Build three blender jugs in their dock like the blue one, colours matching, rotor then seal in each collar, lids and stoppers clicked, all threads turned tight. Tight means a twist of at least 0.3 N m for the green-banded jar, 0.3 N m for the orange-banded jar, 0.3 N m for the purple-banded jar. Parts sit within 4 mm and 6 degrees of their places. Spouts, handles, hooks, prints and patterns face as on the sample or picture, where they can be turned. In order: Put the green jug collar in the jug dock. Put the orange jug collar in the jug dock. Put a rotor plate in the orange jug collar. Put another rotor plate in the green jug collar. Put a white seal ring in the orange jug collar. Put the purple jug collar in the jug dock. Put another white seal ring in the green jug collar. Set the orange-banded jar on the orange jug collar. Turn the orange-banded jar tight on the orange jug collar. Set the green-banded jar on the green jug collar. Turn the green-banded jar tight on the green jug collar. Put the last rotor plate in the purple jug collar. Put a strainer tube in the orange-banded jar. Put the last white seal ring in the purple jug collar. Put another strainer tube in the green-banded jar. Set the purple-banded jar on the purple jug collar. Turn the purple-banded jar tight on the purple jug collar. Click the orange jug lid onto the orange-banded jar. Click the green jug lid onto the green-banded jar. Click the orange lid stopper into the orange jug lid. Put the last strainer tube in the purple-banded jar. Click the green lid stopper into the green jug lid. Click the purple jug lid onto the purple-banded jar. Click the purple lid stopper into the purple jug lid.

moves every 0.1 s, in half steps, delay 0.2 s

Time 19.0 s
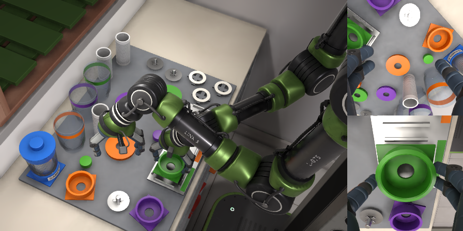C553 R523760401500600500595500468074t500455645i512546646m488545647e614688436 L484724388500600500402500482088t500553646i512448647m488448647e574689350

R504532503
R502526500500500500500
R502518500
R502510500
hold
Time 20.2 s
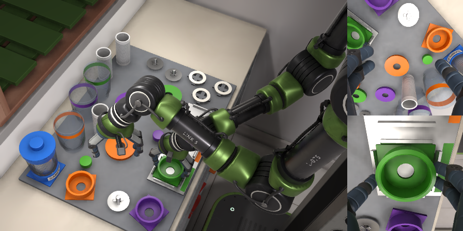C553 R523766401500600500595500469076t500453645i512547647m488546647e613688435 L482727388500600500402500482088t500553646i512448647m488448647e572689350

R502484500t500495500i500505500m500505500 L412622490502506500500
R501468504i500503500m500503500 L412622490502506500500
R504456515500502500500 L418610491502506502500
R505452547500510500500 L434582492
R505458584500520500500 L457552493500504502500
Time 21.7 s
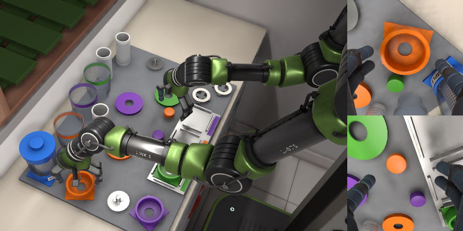C553 R524758461501600499572499430087t500447645i512552647m488551647e622690445 L455761385501600500401501489088t500553646i512448647m488448647e550683357

R505506663502536500500
R504504653502534500500
R503502622502528500500
R503502585502520500500
R503500545
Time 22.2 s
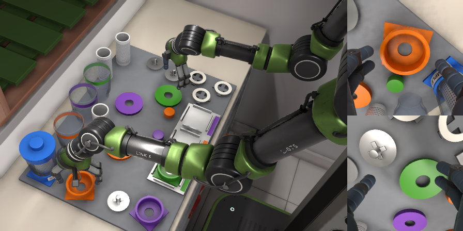C553 R525760497500600499550499413087t500447645i512552647m488551647e612688452 L455761385501600500401501489088t500553646i512448647m488448647e551683357

R501498518
R501498504
R500498500502500500500
hold
hold
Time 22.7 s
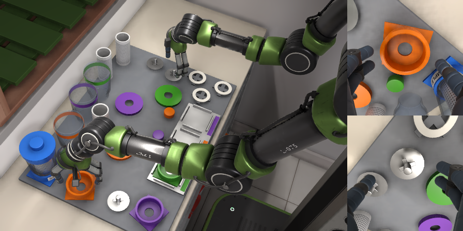C553 R525760505500600499544499410087t500447645i512552647m488551647e610687454 L455761385501600500401501489088t500553646i512448647m488448647e551683357

hold
hold
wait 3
L502506498
L502514498500500502500
L502526498
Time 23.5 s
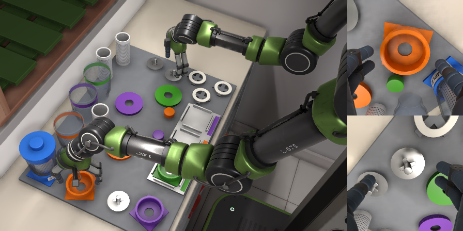C553 R525760505500600500544500410087t500447645i512552647m488551647e610687454 L455762385501600500401501489088t500553646i512448647m488448647e551683357

L500530498
L502528498
L502518500
L502510500
hold
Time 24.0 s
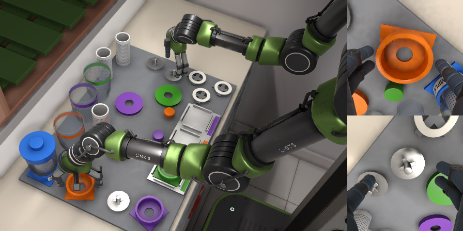C553 R525760505500600500544500410087t500447645i512552647m488551647e610687454 L455767385500600500401500489088t500553646i512448647m488448647e549682357

hold
L502498498
hold
Lt500497500i500504500m500504500
Lt500496500
Li500504500m500504500
Lt500496500i500504500m500504500
Lt500496500i500505500m500505500
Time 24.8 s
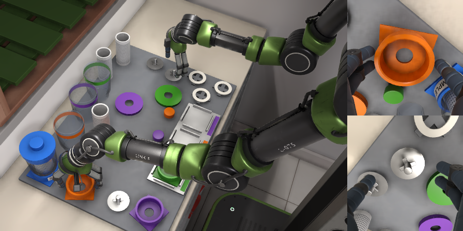C553 R525760505500600500544500410087t500447645i512552647m488551647e610687454 L455768385500600500401500489082t500550646i512451647m488451647e549682358

Lt500496500
Lt500501500i500505500m500500499
Lt500496500i500502500m500502500
Lt500489500i500507500m500507500
Lt500482498i500511499m500513499
L502494498t500482498i500513499m500513499
L502476498t500482498i500515499m500515499
L506454501
L519432509500502500500m500516499
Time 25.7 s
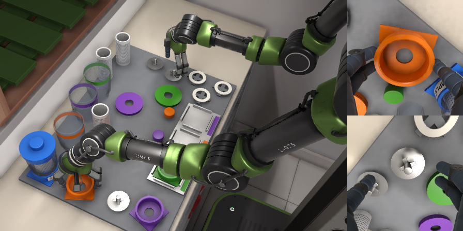C553 R525760505500600500544500410087t500447645i512552647m488551647e610687454 L455767385500600500401500489074t500545645i512455647m488454646e549682357

L539424520500506500500
L577440540500512500500
L610466558500518500500
L635488570500522500500
L644496575500524500500
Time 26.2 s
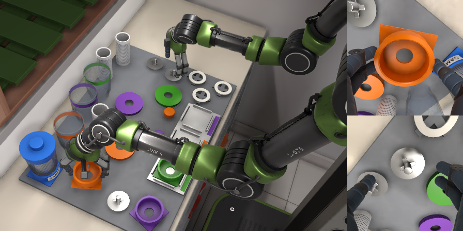C553 R525760505500600500544500410087t500447645i512552647m488551647e610687454 L467754391499600500400499495074t500545645i512455647m488454646e562687355

L648498578500524498500
L650500578500524498500
L650500578500524498500
L650500578502524498500
L648500578502524498500
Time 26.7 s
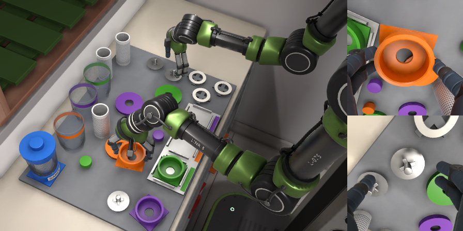C553 R525760505500600500544500410087t500447645i512552647m488551647e610687454 L499754408499600499401499514074t500545645i512455647m488454646e580690348

L646502578502522498500
L633504570500520498500
L612510558500518498500
L575524540
L541534521
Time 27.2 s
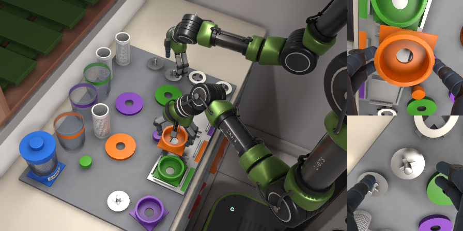C553 R525760505500600500544500410087t500447645i512552647m488551647e610687454 L529754424499600500405499530074t500545645i512455647m488454646e585690342

L517530509502502498500
hold
hold
L500498498
hold
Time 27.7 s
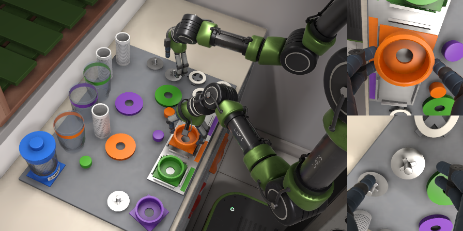C553 R525760505500600500544500410087t500447645i512552647m488551647e610687454 L535759427500600500405500532074t500545645i512455647m488454646e585690343

R502500498t500505500i500496500m500497500 L500500498
R503504496t500512500i500489500m500489500 L500506498
R503512494t500512500i500489500m500489500 L500516498498500500500
R503522494t500512500i500488500m500489500 L500526498
R503530494t500512500i500488500m500488500 L500532498
R500528498t500512500i500488500m500488500 L500526498
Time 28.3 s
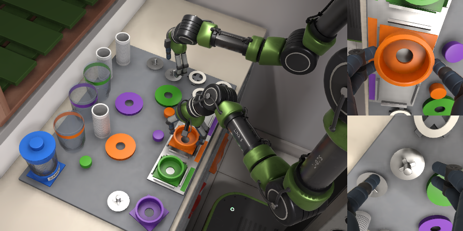C553 R525762505500600500544500410067t500458645i512542647m488542647e610687454 L534761427500600500405500532074t500545645i512455647m488454646e585690343

R500520498t500512500i500488500m500488500 L500518498
Rt500512500i500488500m500487500
R502502498t500511500i500487500m500487500 L502504498
Rt500504499i500496499m500496499 L502500498
Rt500502500i500497500m500497500
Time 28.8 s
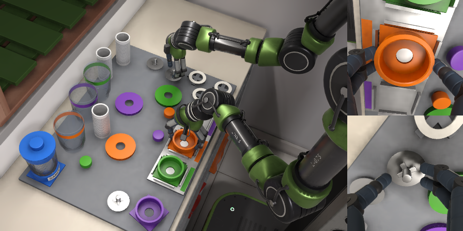C553 R525767505500600500544500410033t500475646i512526647m488525647e609687454 L534766427500600500405500532074t500545645i512455647m488454646e584690344

Rt500503499i500497499m500497499
Rt500509497i500492498m500492498
Rt500501500i500499500m500498500 Lt500485499i500513499m500513499
Rt500503499i500497499m500497499 Lt500494500i500505500m500506500
Rt500500502i500498501m500497501 Lt500501500i500499500m500499500
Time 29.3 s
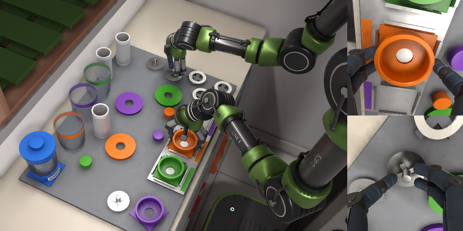C553 R525767505500600500544500410017t500483644i512517646m488517646e609687454 L534766427500600500405500532074t500545645i512455647m488454646e584690344

Lt500502500i500498500m500498500
Rt500502501i500497501m500497501 Lt500503500i500497500m500497500
Rt500504500i500496500m500496500 Lt500503500i500496500m500496500
Rt500505500i500495500m500495500 Lt500505500i500495500m500496500
Ri500495500m500495500 Li500497500
Rt500504500i500495500m500495500 Lm500499500
Rt500499500i500495500m500499500 Lt500501500
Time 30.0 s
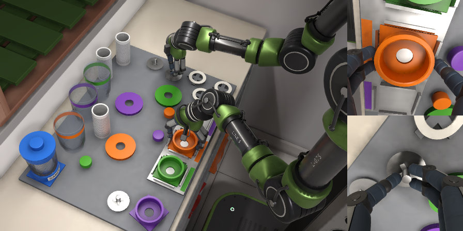C553 R525767505500600500544500410007t500488645i512512647m488511647e609687454 L534766427500600500405500532086t500552645i512449647m488449647e584690344

Rt500503499i500498499m500498499
Rt500506497i500497498m500496498
Rt500506498i500499499m500497499
R500492498i500498499 L499482496500498500500
R501484496t500504499i500497499 L495462491
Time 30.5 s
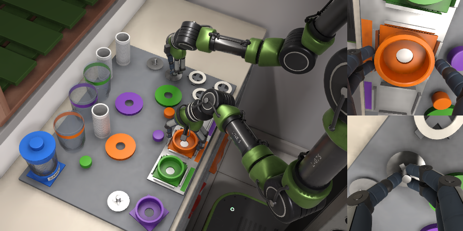C553 R525767505500600500544500410004t500488645i512510647m488509647e609687454 L534766427500600500405500532087t500553645i512449647m488449647e584690344

R502468484502498500500 L474438472500490500500
R506452464502492500500 L452428446500482502500
R510442425500484500500m500496499 L422440417500472502500
R514440389500476500500i500496498m500496498 L405466394500466500500
R516452359500470500500t500505498i500495498m500495498 L393488384500462500500
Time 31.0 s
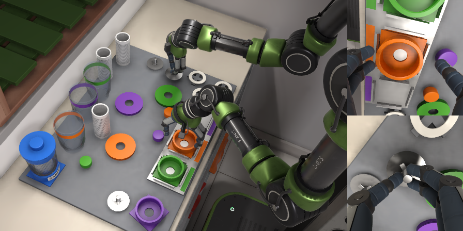C553 R526761501500600500547500411004t500489645i512511647m488510647e613688451 L528756421500600500403500525087t500553645i512449647m488449647e587690340

R518468347500466500500 L389498379500462502500
R519484341498464500500 L387506379500462502500
R519494341498464500500 L387514381498460502500
R519500341498464500500 L389524383498460502500
R521502341498464500500 L394530388498462502500
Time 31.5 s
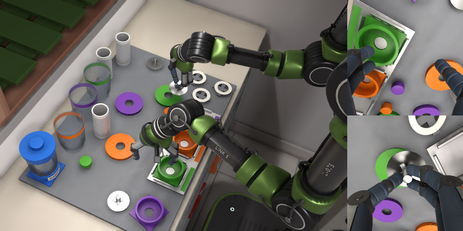C553 R529753470500600501566501425003t500489645i512510646m488509647e627690445 L504754396501600501400501497087t500553645i512449647m488449647e587690341

R518500345498464500500 L413528407498470502500
R517500351498466500500 L438522431498478502500
R515506377498472500500 L465512462
R514512411498480500500
R508512451
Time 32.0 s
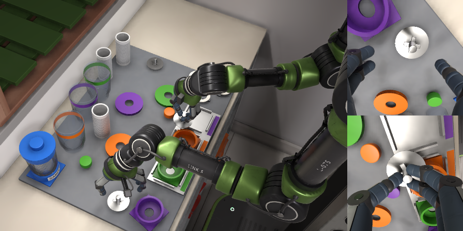C553 R533753433500600501585501447003t500489645i512510646m488509647e631690445 L484759375501600500404501473087t500553645i512449647m488449647e579690346

R503506478
R501502494498498500500
hold
hold
R502504500 L502504498502498500500t500497500i500502500m500503500
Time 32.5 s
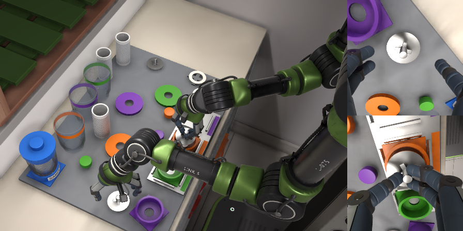C553 R534755427500600500587500451003t500489645i512510646m488509647e631690445 L484760374500600499404500473087t500553645i512449647m488449647e579690346

R504512501 L502512498t500489500i500510500m500511500
R504530501 L502524498t500488500i500511500m500512500
R504542501 L502534500t500488500i500512500m500512500
R502542498 L502532500t500488500i500512500m500512500
R502532498 L502522500t500488500i500512500m500512500
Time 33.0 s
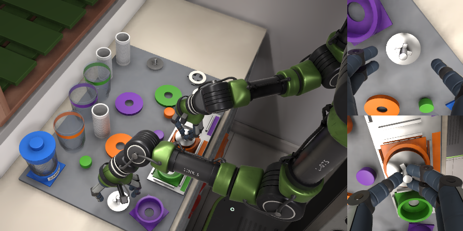C553 R534758427500600500587500451003t500489645i512510646m488509647e630690444 L484762374500600500404500472068t500543646i512457647m488458647e579690346

R502520498 L502510500t500488500i500512500m500512500
R502512500 Lt500488500i500512500m500512500
Lt500488500i500513500m500512500
Lt500497499i500503499m500502499
Lt500494498i500505499m500505499
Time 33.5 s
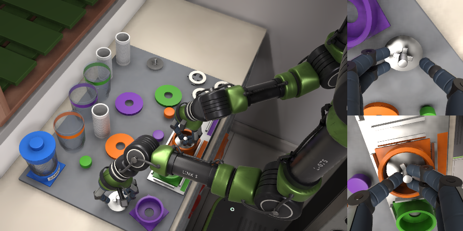C553 R534764427500600500587500451003t500489645i512510646m488509647e629690444 L484767374500600500404500472035t500526646i512474647m488475647e578690346

Lt500499500i500501500m500501500
Lt500496500i500504500m500504500
Lt500496499i500504499m500504499
Rm500496498 Lt500498500i500503500m500503500
Rt500502499i500498499m500498499 Lt500497501i500504501m500504501
Rt500499500i500501500m500501500 Li500503501m500503501
R502500500t500498500i500502500m500502500 Lt500497500i500505500m500504500
Rt500497500i500503500m500503500 Lt500495500i500506500m500505500
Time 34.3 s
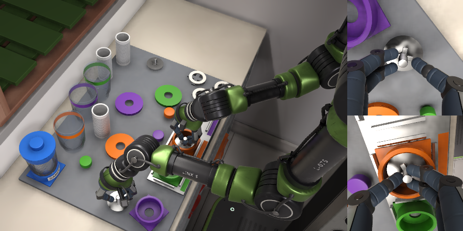C553 R534765427500600500587500451004t500489645i512510646m488509646e629690444 L484767374500600500404500472017t500517645i512483647m488483647e578690346

Rt500496500i500504500m500504500 Lt500495500i500506500m500505500
Ri500504500m500504500 Lt500496500i500505500m500505500
Lt500495500i500506500m500505500
Rm500503500 Lt500500499i500501500m500505500
Rt500499500 Lt500497499i500503499m500502499
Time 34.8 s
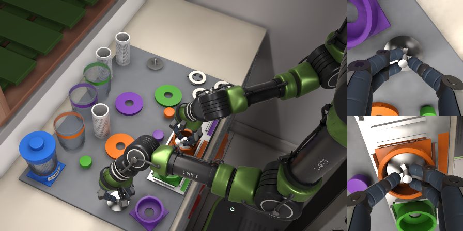C553 R534765427500600500587500451013t500484645i512515647m488513647e629690444 L484767374500600500404500472006t500512646i512489647m488489647e578690346

Lt500494497i500505497m500503498
R504486503 L502492500i500504498
R505466507500502500500 L502480500i500504498m500504498
R511444530500512500500 L511458506500502502500
R521432560500524502500 L526436516500506502500
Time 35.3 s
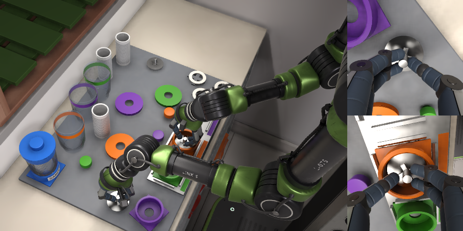C553 R534764427500600500587500451016t500483645i512516647m488516647e630690444 L484766374500600500404500472004t500511645i512491647m488490647e578690346

R531446598500536500500 L553428535500514500500
R543476626500546500500 L582432557500522500500
R546512645500552500500 L606454573500528500500
R549538651502556500500 L619474582500530500500
R547550649502556500500 L621494582500532498500
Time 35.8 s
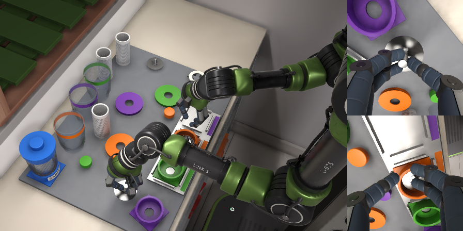C553 R540754445500600499574500432016t500483645i512516647m488516647e639690445 L494753381499600500402499481003t500511645i512491647m488490646e588690342

R546554645502554500500 L617508581500530498500
R540546622502546500500 L599518568500526498500
R530536590502534500500 L575520550502520498500
R518520553502520500500 L546514531502512500500
R508510526
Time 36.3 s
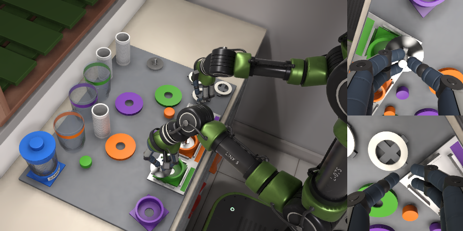C553 R549764476500600499542499409016t500483645i512516647m488516647e639690442 L518753398499600499400499503003t500511645i512491647m488490646e594689333

hold
L502500498500500498500
hold
hold
hold
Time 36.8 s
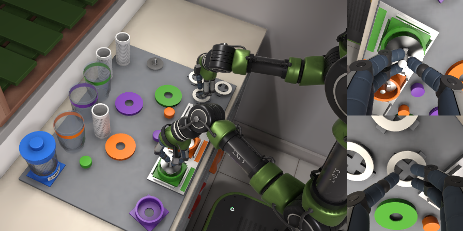C553 R551766481500600500536500407016t500483645i512516647m488516647e638690442 L522754401499600500400499507003t500511645i512491647m488490646e593689333

hold
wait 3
R503502496500502500500t500495500i500505500m500505500 L502508498
R503504496t500486500i500513500m500514500 L504520499
R501506496502502498500t500479500i500521500m500521500 L504534499
R501508496t500476500i500524500m500524500 L502542498
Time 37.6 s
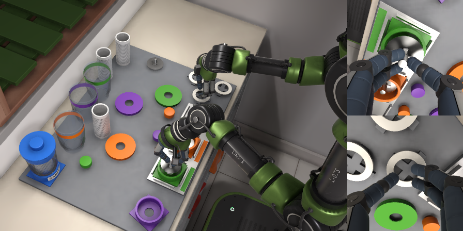C553 R551766481500600500536500407024t500478646i512520647m488520647e638690442 L522756401500600500400500507003t500511645i512491647m488490646e593689333

R503518496 L500540498
R502524498 L500530498
R502524500 L502518500
R502516500t500499500 L502510500
R502508500
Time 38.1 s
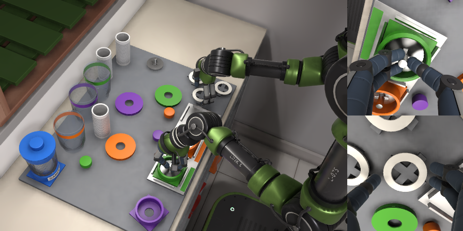C553 R551770480501600501535500406071t500455646i512543647m488543647e637690443 L522764401500600500400500507003t500511645i512491647m488490646e593689334

hold
hold
Rt500504500i500496500m500496500 Lt500496499i500503499
Rt500505500i500495500m500495500 Lt500499500i500501500m500501500
Rt500505500 Lt500501500i500499500m500499500
Rt500505500i500495500m500495500 Lt500502500i500498500m500498500
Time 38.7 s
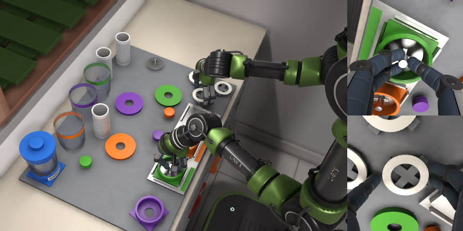C553 R551771480501600500535500406068t500457646i512542647m488543646e636690443 L522765401500600500400500507004t500511645i512491647m488490646e592689334

Rt500505500i500495500m500495500 Lt500503500i500496500m500496500
Rt500505500i500495500m500495500 Lt500504500i500495500m500495500
Rt500505500i500495500m500495500
Rt500499500i500499500m500495500 Li500496500
Rt500501500m500499500
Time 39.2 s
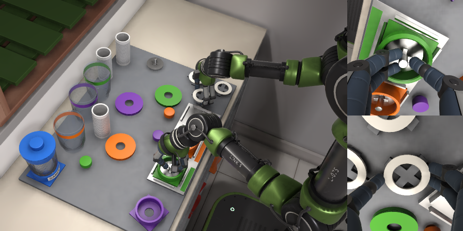C553 R551771480501600500535500406061t500463646i512540647m488541646e636690443 L522765401500600500400500507013t500516645i512486647m488485647e592689334

Rt500505499i500496500m500496500 Lt500501500
R500498498t500508499i500494500m500495500 L502496500
R501480494500498500500 L502480500
R498458486500494500500t500507499i500493499m500494499 L501462496
R488434458500484500500 L495452481500494500500
R480426424500472500500 L485456457500486500500
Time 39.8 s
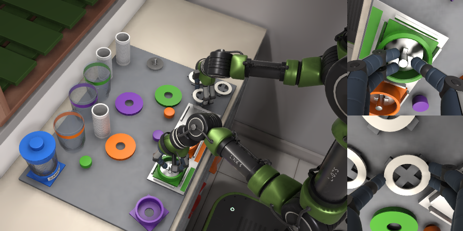C553 R551770480501600500536500407059t500464645i512540647m488540647e637690442 L522763401500600500400500507016t500517645i512484647m488484647e593689333

R469442388500458502500m500495500 L468474420500474500500
R461468364500450502500 L453492385500462500500
R457488351498444500500 L442510365500454500500
R455498349498444500500 L443522363500454502500
R456500353498444500500 L453524387498462502500
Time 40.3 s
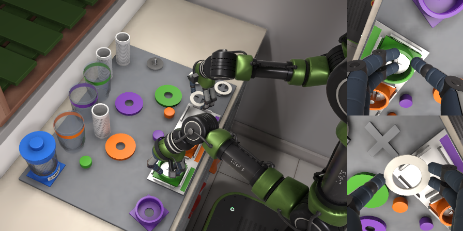C553 R545758460500600501559501420059t500464645i512539646m488540646e640690445 L516756386500600501401500490016t500517645i512484647m488484647e599688332

R459500362498448502500 L468522420498474502500
R467500388498458500500 L483512457498486502500
R478500422498470500500
R488500458
L502500500
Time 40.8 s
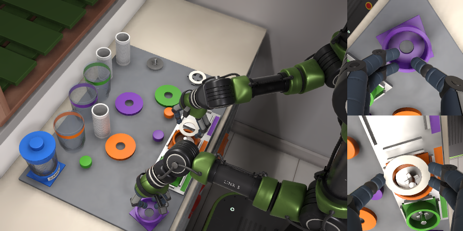C553 R535758430500600501585500448059t500464645i512539646m488540647e632690445 L507761367500600500405500467016t500517645i512484647m488484647e601688336

hold
R502498500498500502500
hold
hold
R500504502 L502502500t500504500i500496500m500496500
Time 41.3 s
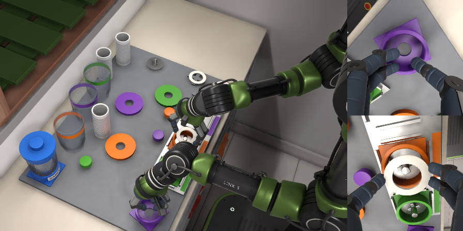C553 R534758427500600500588500452059t500464645i512539646m488540647e631690445 L507761366500600500406500467016t500517645i512484647m488484647e601688336

R499510504 L504504501t500513500i500488500m500487500
R499518504 L504506501500498500500t500520500i500480500m500479500
R500520502 L504508501t500526500i500474500m500474500
R502516500 L502520500t500526500i500473500m500473500
R502512500 L502532498
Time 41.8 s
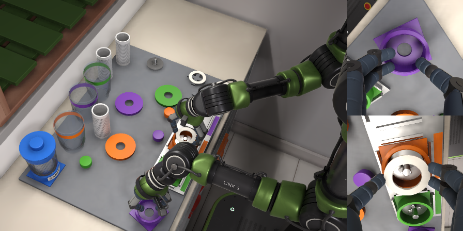C553 R534760427500600500587500452059t500464645i512539646m488540647e631690444 L508762366500600500406500467044t500531646i512471647m488470647e600688336

L502532498
L502522498
L502510500
hold
hold
